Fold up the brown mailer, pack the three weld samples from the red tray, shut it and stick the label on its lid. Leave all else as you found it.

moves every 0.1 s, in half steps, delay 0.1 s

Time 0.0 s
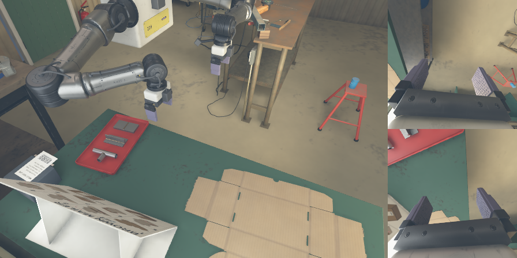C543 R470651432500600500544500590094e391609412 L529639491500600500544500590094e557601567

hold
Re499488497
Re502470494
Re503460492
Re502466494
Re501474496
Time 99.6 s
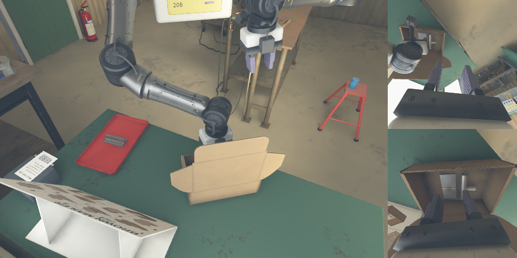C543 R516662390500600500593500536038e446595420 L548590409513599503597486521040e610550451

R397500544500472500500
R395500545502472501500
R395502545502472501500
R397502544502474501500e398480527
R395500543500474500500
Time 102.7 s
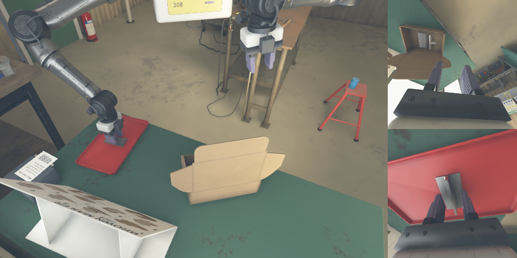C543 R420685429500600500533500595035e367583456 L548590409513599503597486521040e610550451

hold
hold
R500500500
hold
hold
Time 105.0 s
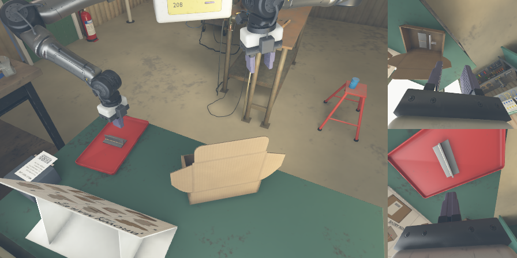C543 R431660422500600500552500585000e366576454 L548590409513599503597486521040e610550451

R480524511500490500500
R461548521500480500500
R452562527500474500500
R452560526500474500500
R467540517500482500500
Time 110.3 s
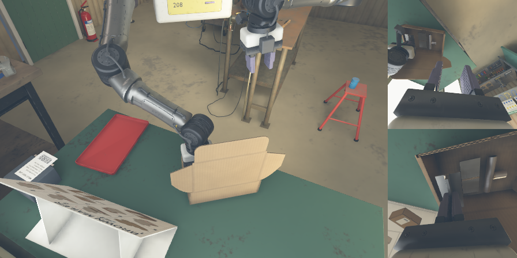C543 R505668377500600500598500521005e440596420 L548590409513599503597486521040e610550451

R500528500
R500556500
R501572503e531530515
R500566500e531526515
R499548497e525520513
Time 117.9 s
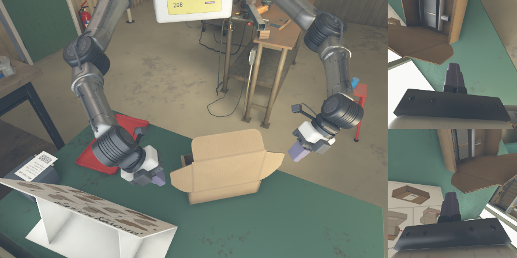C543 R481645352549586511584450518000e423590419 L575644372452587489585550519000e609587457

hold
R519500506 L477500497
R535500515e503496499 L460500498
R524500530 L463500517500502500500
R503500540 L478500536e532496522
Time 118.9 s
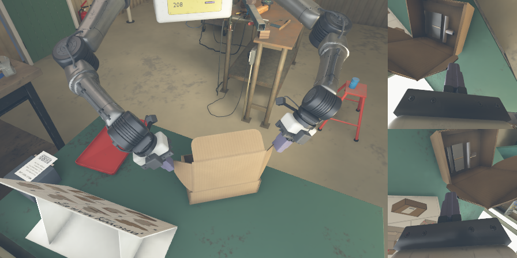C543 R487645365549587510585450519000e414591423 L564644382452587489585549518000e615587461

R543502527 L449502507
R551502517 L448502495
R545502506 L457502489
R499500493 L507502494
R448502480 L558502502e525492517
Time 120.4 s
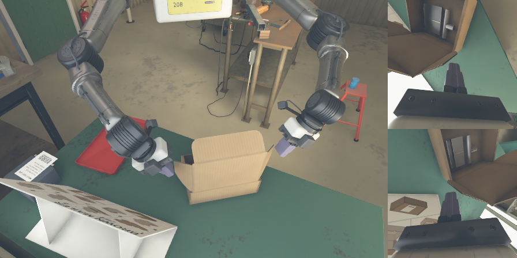C543 R488646359550586509585450515000e417592422 L566645376451586488584550521000e613588460

R578498506 L426498475
R547504533 L443502511
R514508545 L470506535e521496511
R498516562 L478514558e540502528
R494526576 L474526572e541512532
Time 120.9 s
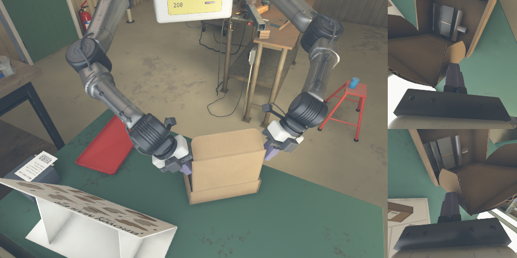C543 R499645363549587508585450515000e424592420 L554645375452587487584550522000e606588455

R494542582 L473540575
R497554579 L472554573
R499564569 L474564563
R501570559 L476570553
R503574545 L479574541
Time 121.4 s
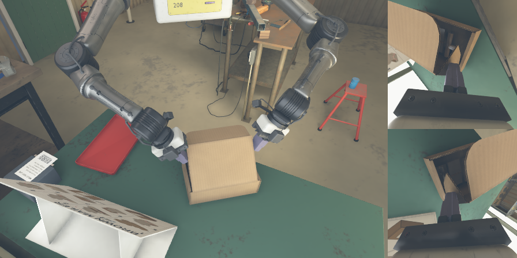C543 R495656380549587508586450515000e411597426 L551656392452587486584550522000e615592464

R501572533e504530517 L485572531
R479544515e490512513 L512542522
R455512499 L541510515
R458496491 L542496509
hold
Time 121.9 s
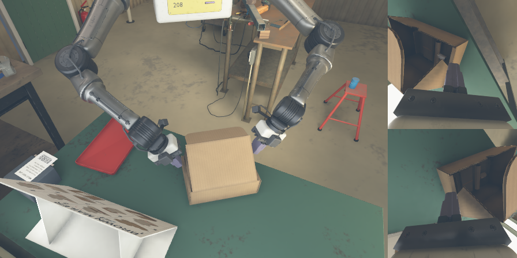C543 R488667383549587509585450516000e408602431 L555666398452587487584550521000e617598469

R497500501 L502500501
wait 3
L502502501
hold
hold
L502500501
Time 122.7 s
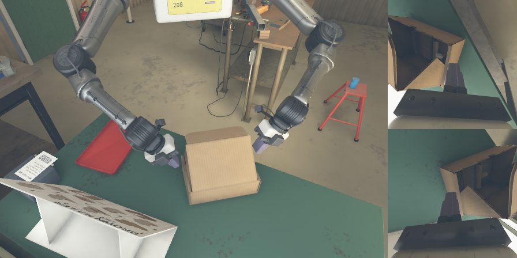C543 R487666383549586509585450516000e406602431 L556666398451586487584550521000e618598470

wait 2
R493484536499500508500 L504472474503502493500
R486468570498498514500 L512442446504504486500e482458456
R480460583498498516500 L513424427502504484500e475446446
R486460581498498516500 L513428432502504484500e470452448
R501460581497496518500 L507432436505504483500e461454449
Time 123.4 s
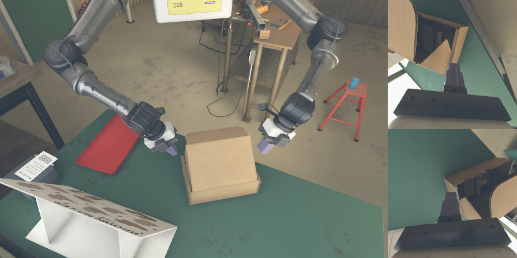C543 R485661395542590508589457517000e398598433 L558656389458590490588543520000e615591463

R520462571497496523500 L494438437504502480500e448456443
R550470547496498524500 L458458450505502478500e433466444
R577480528496500524500 L427480467504500476500e421474445
R589486520495500522500 L408498481504500474500e411482450
R583486515495500522500 L411502489504500476500e412486457
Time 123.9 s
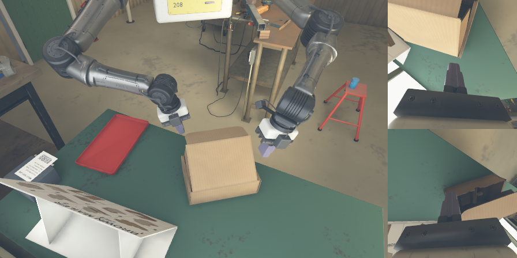C543 R493653410524597505595476520000e404594428 L552644375475597495595526520000e600581449

R552490505 L438518518502500484500
R521496496500500504500 L472534547
R505504487 L491548559
R504512476 L491546548
R505528463 L495530528
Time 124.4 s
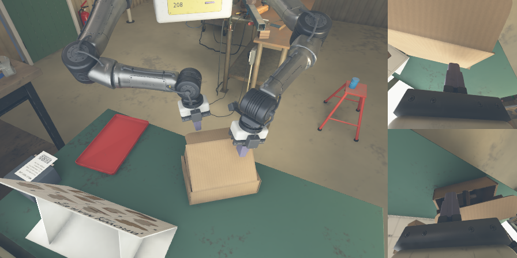C543 R505651411514599503597486520000e419595423 L538650381487599497597513521000e592582445

R508542456 L496516514
R513546447 L500514511
R510546450 L500508504
R506540466 L499516508
R501536487 L499524513
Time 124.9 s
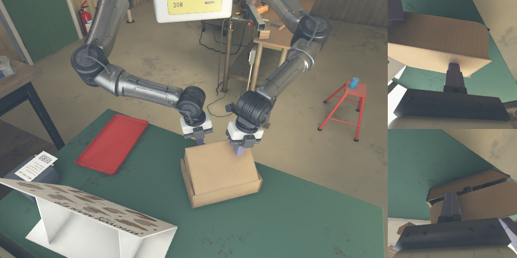C543 R507661400514599504597486520000e425598423 L537654386487599497597514521000e594585447

R500532506 L498530516
R498524516 L498532514
R494508530e486502503 L499536513e496514505
R491490542 L500542511e492516503
R489470552 L501544509
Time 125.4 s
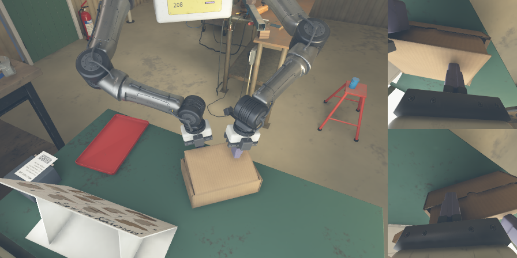C543 R507668401514599503597486520000e425601424 L536661389486599497597514520000e594589448

R491460553 L501542507
R495470533 L501536503
L502526501
L503514499
hold
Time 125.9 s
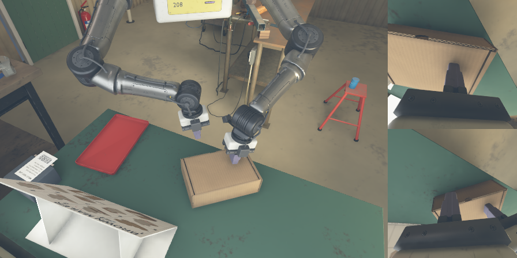C543 R505661411514599503597486520000e419599425 L536671390486599497597514521000e591593449

R500500500
hold
hold
R458500502491492511540 L503464499500496500500
R417500502484486524500 L505428504500490500540
R395498502480482528500 L515424526e556454506
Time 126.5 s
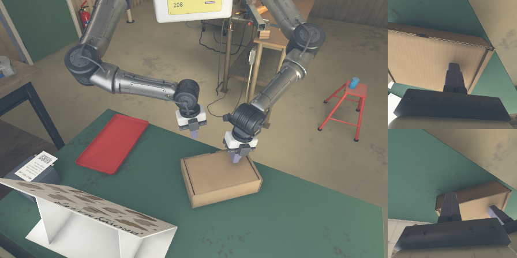C543 R499661411509600499597492524000e418599425 L537667390487599496596514522000e592593449

R395498502480482528500 L532448553e571462521
R398498505482482527500 L548472572
R399498503482482527500e444470514 L549486579502502501500
R396498500480482528500e446468514 L550494584502504501500
R395498502479484528500 L550494584502506501500
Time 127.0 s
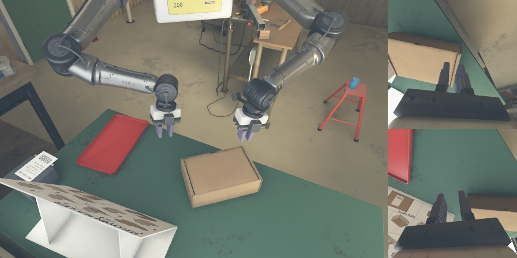C543 R472661411486597480590521539032e402592428 L546656406487599496596514524020e610585456

R397498502480484528500 L551494584500506500500
R399496503480482528500 L546496576500504500500
R400496501481482529500 L529498549
R397496502481484529500e447476532
R398496501480484528500e449476533
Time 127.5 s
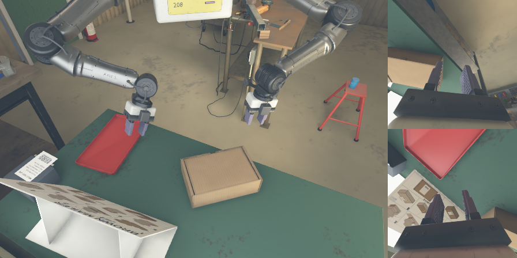C543 R445660411467585459574550545040e387586435 L556655424486599496597514521040e625582470

R398494501480482528500e449478539
R402496502480482526500e451484545
R402494502480482526500e452482547
R400494501480482528500e451480549
R402494502480484528500e454484552
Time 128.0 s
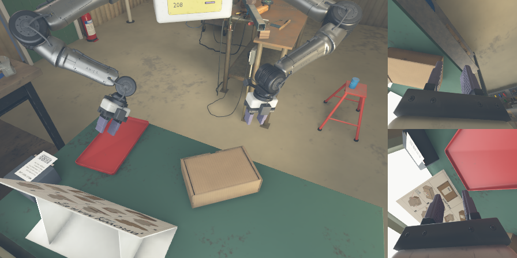C543 R418658411457566438551574544040e374580445 L556655424486599497597514521040e625582470

R401494504480484528500e454492563
R401494504480482528500
R400498500480482526500
R404504490481484525500e473496549
R419524471486488518500
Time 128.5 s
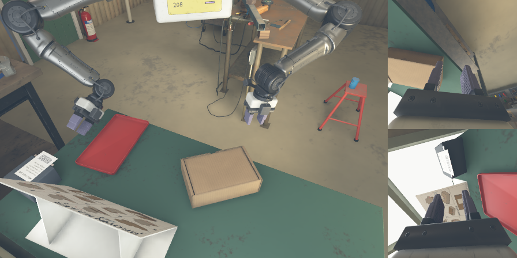C543 R392657411455542421525591534040e362576460 L556655424486599497597514521040e625582470

R438544457493494512500
R468532463
R490514483
R500502500
hold
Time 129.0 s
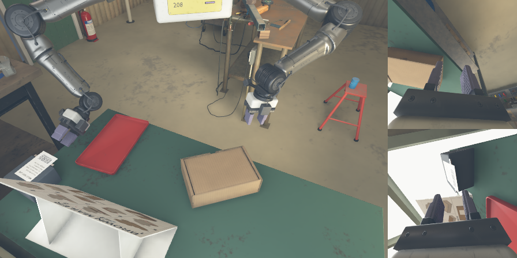C543 R381664404455534417516594530040e362579462 L556655424486599497597514521040e625582470

R499502497
R486514481500498500500
R471526466
R463530459
R465528459
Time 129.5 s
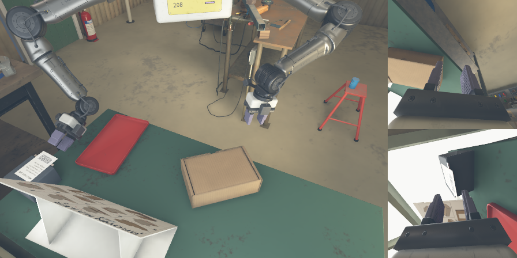C543 R377667399456534417516594530040e363580461 L556655424486599497597514521040e625582470

R473520465
R483508473
R493502486
hold
R500500500
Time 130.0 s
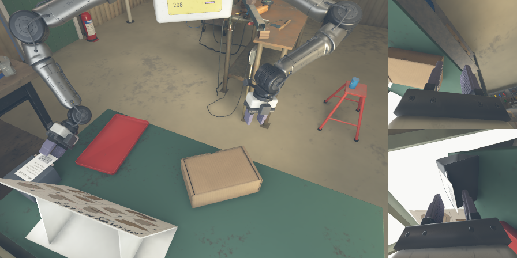C543 R372671392456534417516594530040e365583458 L556655423486599497597514521040e625582470

R500500500500500500460
hold
hold
hold
hold
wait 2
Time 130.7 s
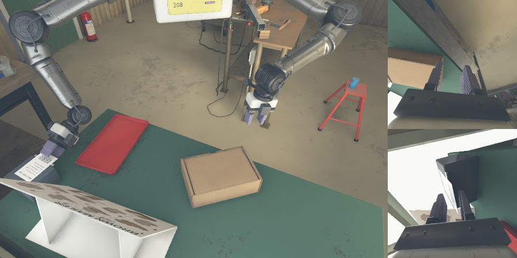C543 R372671392456534417516594530023e365583458 L556655424486599497597514521040e625582470

hold
hold
hold
hold
hold
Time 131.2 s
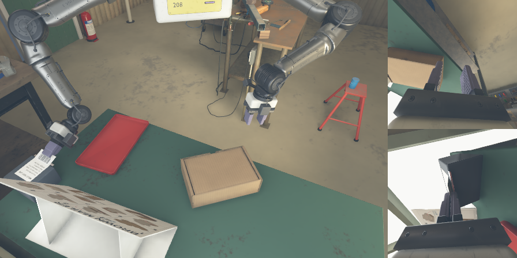C543 R372669392456532416515595529000e365582458 L556655423486599497597514521040e625582470

hold
hold
R502502505
R503490508e492482503
R507472514
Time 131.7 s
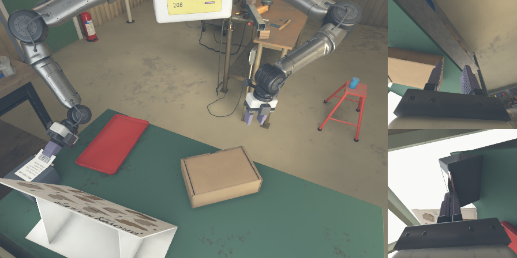C543 R372669392456533417515594529000e365582458 L556655423486599497597514521040e625582470

R509452519
R512440524
R519432532
R536428539500498500500
R555430538500494500500
